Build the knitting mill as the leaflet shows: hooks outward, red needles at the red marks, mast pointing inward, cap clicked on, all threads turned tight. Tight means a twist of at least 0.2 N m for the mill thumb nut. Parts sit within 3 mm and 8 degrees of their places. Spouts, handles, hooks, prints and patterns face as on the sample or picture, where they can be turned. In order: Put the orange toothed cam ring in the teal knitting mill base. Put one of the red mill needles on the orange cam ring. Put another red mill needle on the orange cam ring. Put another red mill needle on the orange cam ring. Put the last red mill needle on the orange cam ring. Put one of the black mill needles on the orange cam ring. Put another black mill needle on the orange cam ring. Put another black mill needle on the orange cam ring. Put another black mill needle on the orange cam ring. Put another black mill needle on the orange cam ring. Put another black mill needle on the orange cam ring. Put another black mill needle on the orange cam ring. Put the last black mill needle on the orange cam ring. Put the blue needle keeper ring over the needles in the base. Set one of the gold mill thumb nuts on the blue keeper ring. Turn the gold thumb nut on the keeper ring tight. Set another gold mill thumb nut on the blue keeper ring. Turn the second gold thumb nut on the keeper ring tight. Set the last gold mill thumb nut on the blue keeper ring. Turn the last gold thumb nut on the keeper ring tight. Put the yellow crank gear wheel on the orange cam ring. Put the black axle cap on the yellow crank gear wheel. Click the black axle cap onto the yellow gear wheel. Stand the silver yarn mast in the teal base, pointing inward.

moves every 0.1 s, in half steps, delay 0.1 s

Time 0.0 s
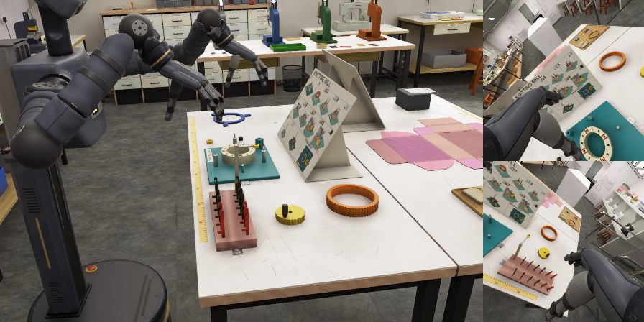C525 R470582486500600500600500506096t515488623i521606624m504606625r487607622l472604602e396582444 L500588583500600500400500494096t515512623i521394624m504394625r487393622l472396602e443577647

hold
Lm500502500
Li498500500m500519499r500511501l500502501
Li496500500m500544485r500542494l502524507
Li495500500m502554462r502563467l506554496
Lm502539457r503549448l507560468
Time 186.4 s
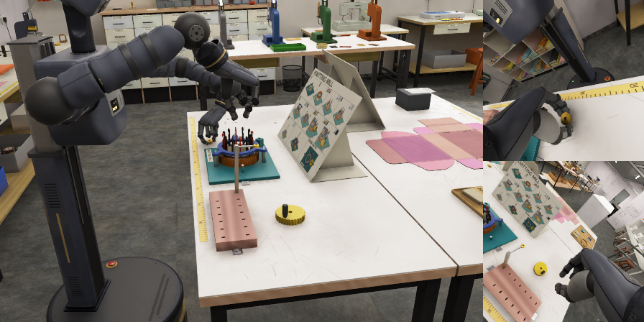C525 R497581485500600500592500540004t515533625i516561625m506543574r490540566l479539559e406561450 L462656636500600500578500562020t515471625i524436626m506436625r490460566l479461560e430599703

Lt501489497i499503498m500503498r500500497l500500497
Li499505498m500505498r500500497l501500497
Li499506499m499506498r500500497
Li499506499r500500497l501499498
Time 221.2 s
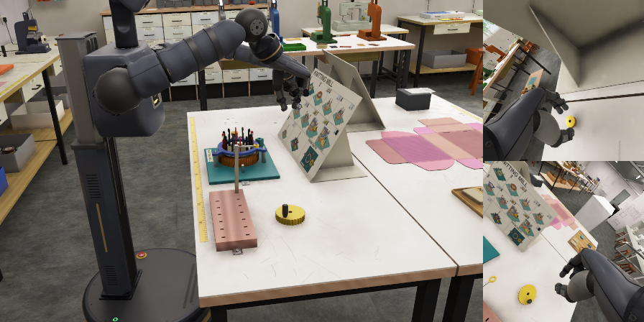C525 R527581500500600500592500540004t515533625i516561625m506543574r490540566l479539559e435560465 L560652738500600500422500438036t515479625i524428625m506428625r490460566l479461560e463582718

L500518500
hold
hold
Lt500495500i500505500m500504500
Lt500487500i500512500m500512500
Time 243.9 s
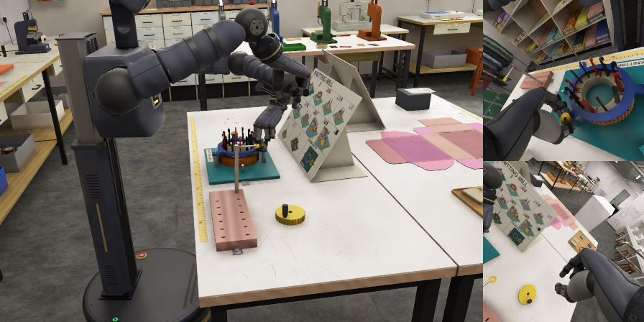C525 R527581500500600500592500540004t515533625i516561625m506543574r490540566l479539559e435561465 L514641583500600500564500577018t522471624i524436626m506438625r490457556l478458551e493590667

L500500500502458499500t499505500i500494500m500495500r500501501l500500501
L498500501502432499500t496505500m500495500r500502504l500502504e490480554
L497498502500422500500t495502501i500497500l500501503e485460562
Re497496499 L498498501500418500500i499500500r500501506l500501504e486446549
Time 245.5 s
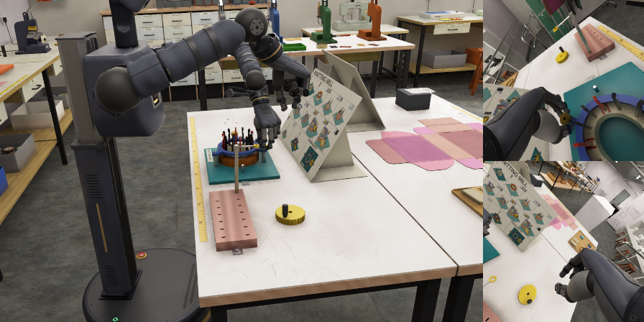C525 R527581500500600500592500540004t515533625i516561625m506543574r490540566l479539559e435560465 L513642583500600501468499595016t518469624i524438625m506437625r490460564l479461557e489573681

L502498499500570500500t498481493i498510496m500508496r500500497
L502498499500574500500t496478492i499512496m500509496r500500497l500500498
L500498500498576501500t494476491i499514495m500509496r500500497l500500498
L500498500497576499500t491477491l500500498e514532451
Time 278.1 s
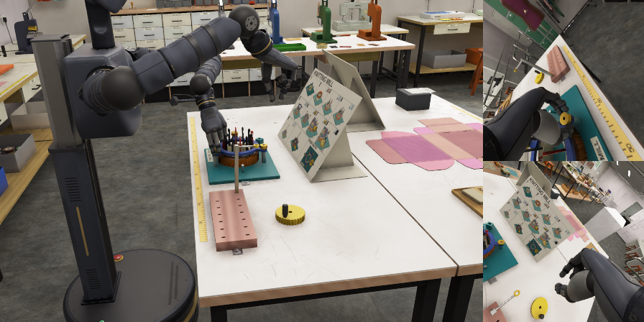C525 R521581520500600500585500553004t515533625i516561625m506543574r490540566l479539559e435561472 L472642577516599507467499594027t516474624i523432625m506432625r490460560l478459553e463589678

L502496496499430498500t500492501i500509501m500506501r500500505
L501500497502460499500t500497500i501500500m500501500
L500502500502488499500t501488497i499504498m500505498r500500499l501500499
L499502503500514500500t503478492i498508496m500509496r500500497l501500497
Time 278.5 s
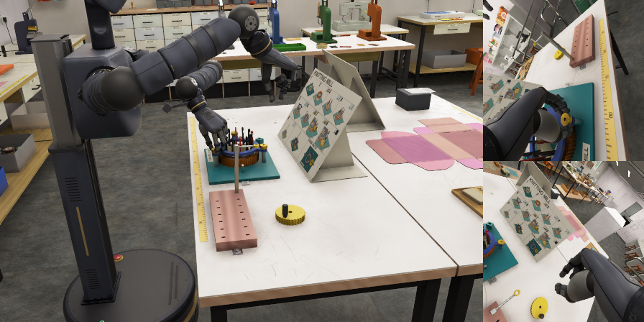C525 R521581519500600500585500553004t515533625i516561625m506543574r490540566l479539559e435561472 L472641577512598512430500571021t514472625i524436625m506435625r490460566l478461559e465597669

L499500503500536500500t504473490i498512496m499512495
L498500501500554500500t503478492i499511497m499509496r500500497l501500497
L500500500500564500500t501483495i499509498m500507498r500500497
L499500503500568500500l500500498
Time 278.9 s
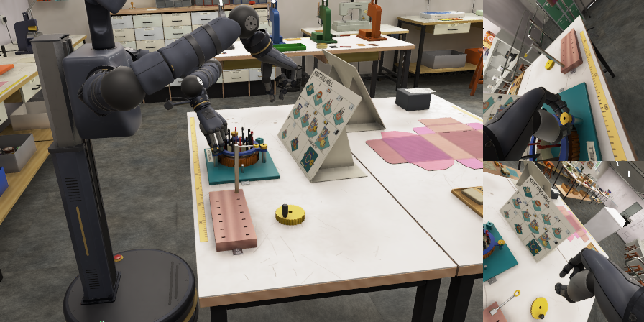C525 R521581520500600500585500553004t515533625i516561625m506543574r490540566l479539559e435561472 L472641577516598508454500589017t515469624i524436625m505438624r490460562l479461556e464596674

L499500503501572502500r500500497l500500498
L499500503501574502500t501482494i499510497m500508497l500500498
L499500503500574500500t501480493m500509496r500499497l500499498
L499500503499574498500t501478492i498512496m499510496
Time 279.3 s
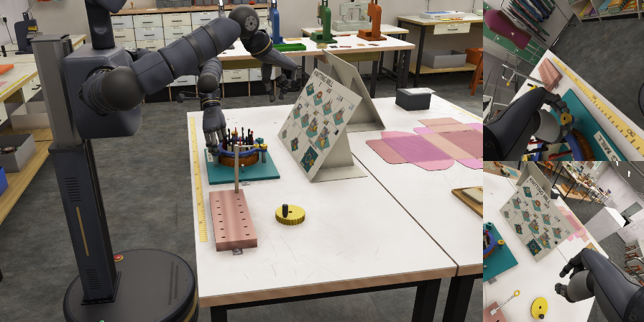C525 R521581520500600500585500553004t515533625i516561625m506543574r490540566l479539559e435561472 L473641577517598500506499600017t515469624i524436625m506437625r490460559l479460553e462593680

L499500503500570500500r500499498l500499499
L501500502500554500500r500499499l500499499
L500500500498528501500r500499499
Lt500476491i498512496m500509496r500499499l500499499
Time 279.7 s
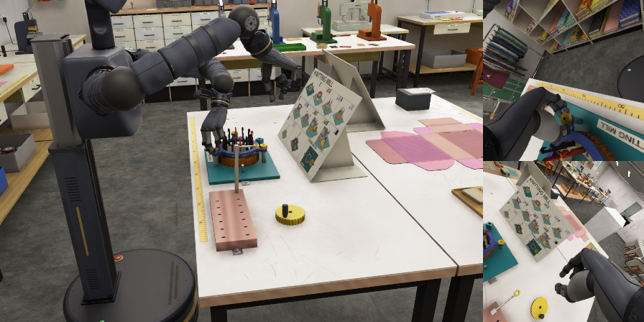C525 R521581520500600500585500553004t515533625i516561625m506543574r490540566l479539559e435561472 L473641577515598492548500588016t516469624i524436625m505438625r490459557l478459551e463595678

Lm501510495r499499499
Li498513496r499499499
hold
hold
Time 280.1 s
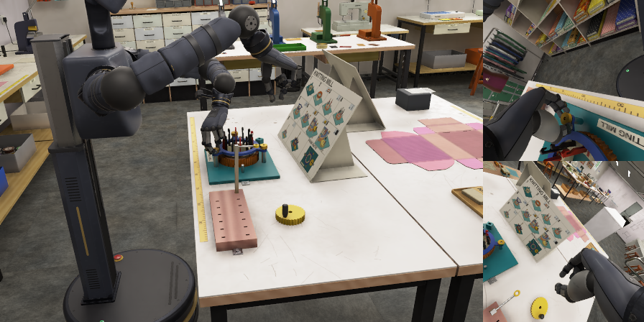C525 R521581520500600500585500553004t515533625i516561625m506543574r490540566l479539559e435561472 L473641577515598491549500587016t516469624i524436625m506438625r490457556l478458551e463596678

Lt499486496i499507498m500506498
L498500501502498499500t500499500i500501500m500501500
Lt500501500i500498500m500499500
L498500501500492500500t500502500i500497500m500497500
L500500500500464500500t500503500i500496500m500496500
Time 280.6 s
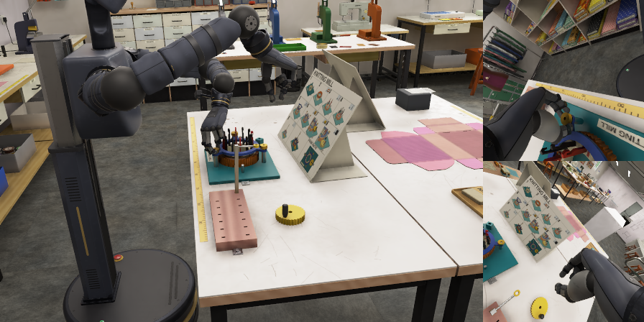C525 R521581520500600500585500553004t515533625i516561625m506543574r490540566l479539559e435561472 L473641577516598492548499588019t516471625i524435625m506437625r489457556l478458551e463596678

L500500500500436500500t500504500i500496500m500495500r500501502l500501501
L496500498500422500500i499498500r500501504l500502504e494510513
L495500496499418498500t499502500l501503504e491556496
L500498496499414498500t499501500r500501506l501501505e495560477
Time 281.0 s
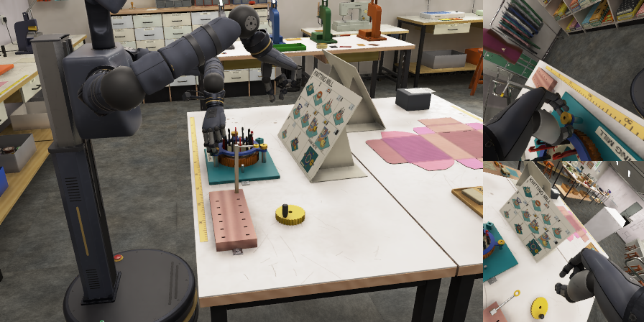C525 R521581520500600500585500553004t515533625i516561625m506543574r490540566l479539559e435561472 L472642577517598499510499599028t516475625i524431625m506432625r490458558l478459552e462595680

L502498496500406500500
L502498496500406500500t500494500i500505500m500505500r500501505l501500504
L501500497499426498500i500510500
L499500498499454498500i500505500m500505500
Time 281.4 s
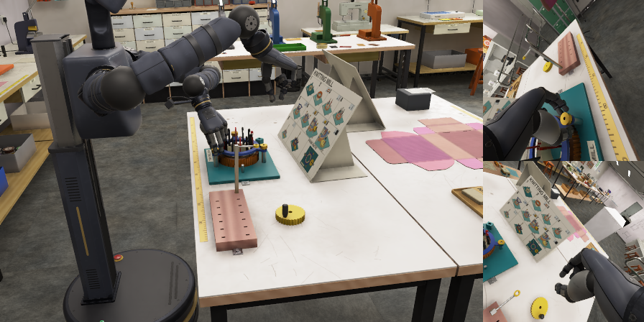C525 R521581520500600500585500553004t515533625i516561625m506543574r490540566l479539559e435561472 L473641577514598510446500584027t515474625i523432625m506432625r490460564l479461558e462604673

Lt500500499i500503500m500505500l500500501
L501500502503504501500t500498499m500501499
L501500502503530501500t501487497i499508498m500505498r500500499l500500499
L499500503500550500500t502478493i498511496m499509496r500500497l501500497
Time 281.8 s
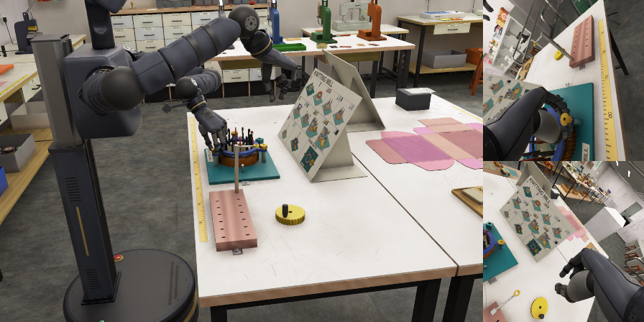C525 R521581520500600500585500553004t515533625i516561625m506543574r490540566l479539559e435561472 L472641577513598512432500573020t515472624i524437626m506436626r490460566l479461560e463605668

L498500504500562500500t502472490i498514495m499512495
L500500504500568500500i498514495r500500497l501499497
L500500504500572500500i498515495r500500497
L502500503500574500500t500474490l500500498
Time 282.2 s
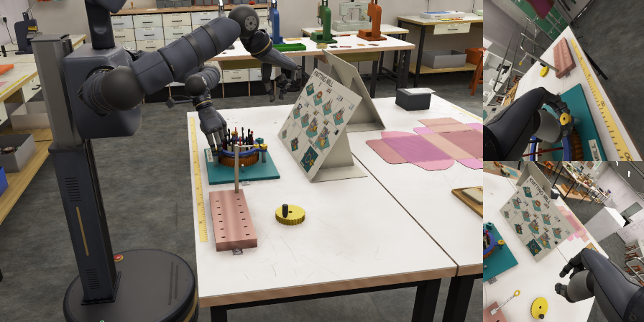C525 R521581520500600500585500553004t515533625i516561625m506543574r490540566l479539559e435561472 L472641577517598506468500595016t517469624i524438626m506437625r490460563l479461556e461603677

L502500503498576501500r500500497l500500498
L502500503498574501500
L502500503498572501500t498475490r500499497l500499498
L501500502500562500500
